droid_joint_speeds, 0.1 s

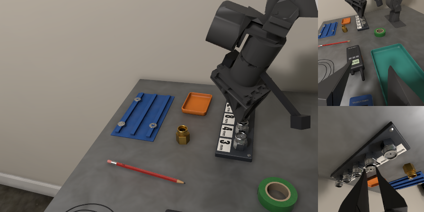R joints -3 -24 138 46 105 28, 266 -333 58, 31 -27 -91, 56 83 -5, 21. L joints 13 11 130 31 24 79, 289 70 107, -15 -90 -41, -91 29 -30, 75. Camera 264 156 427, 30 -76 -57, -95 -30 -9

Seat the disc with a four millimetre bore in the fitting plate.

[0.00, 0.00, 0.00, 0.00, 0.00, 0.00, 0.57, 0.00, 0.00, 0.00, 0.00, 0.00, 0.00, 0.00]
